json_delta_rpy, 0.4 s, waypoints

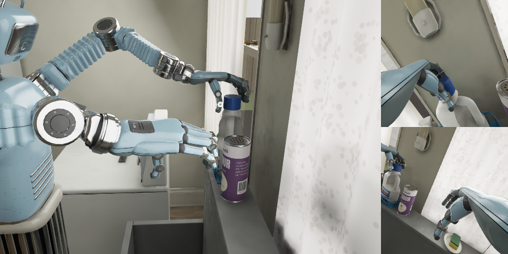R 484 -279 244, 18 31 -93, 95 18 24, 86, tips 17 38 127, 25 141 127, 6 141 128, -11 141 122, -28 144 106. L 666 132 249, 33 -17 -93, -94 -14 -31, 79, tips 16 -41 127, 25 -137 128, 7 -137 127, -11 -137 123, -28 -140 107. Camera 468 -804 518, 6 93 -35, 100 -7 1

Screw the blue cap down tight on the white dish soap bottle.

{"right": {"position": {"x": 0.0, "y": -0.4, "z": -0.1}, "thumb": {"thumb_x": -0.1, "thumb_y": 0.0, "thumb_z": 0.0}, "index": {"index_x": 0.0, "index_y": 0.0, "index_z": -0.1}, "middle": {"middle_x": 0.0, "middle_y": -0.2, "middle_z": 0.0}, "ring": {"ring_x": 0.0, "ring_y": -0.1, "ring_z": -0.1}}, "left": {"position": {"x": -0.8, "y": 0.5, "z": 6.3}, "rotation": {"roll": 0.2, "pitch": -0.5, "yaw": 16.0}, "thumb": {"thumb_x": -0.1, "thumb_y": 1.6, "thumb_z": -0.3}, "index": {"index_x": 0.0, "index_y": -0.4, "index_z": 0.1}, "middle": {"middle_x": -0.1, "middle_y": 0.2, "middle_z": 0.0}, "ring": {"ring_x": 0.0, "ring_y": -0.2, "ring_z": 0.0}, "little": {"little_x": 0.2, "little_y": 0.7, "little_z": -0.1}}}
